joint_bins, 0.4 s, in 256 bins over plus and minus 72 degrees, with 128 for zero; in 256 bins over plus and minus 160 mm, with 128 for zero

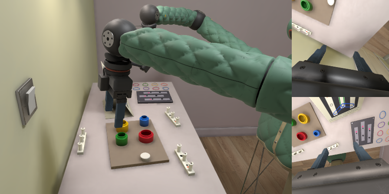R joints 129 53 -108 108 -64 96 -127, 688 -280 270, 0 0 -100, 0 -100 0, 76. L joints 124 43 -109 90 -71 91 -119, 840 262 274, 11 1 -99, -30 95 -3, 83. Torso joints 448. Camera 814 860 597, -9 -91 -41, -100 9 2

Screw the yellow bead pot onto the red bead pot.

125 118 129 121 129 125 130 176 132 130 122 149 112 107 200 192 128
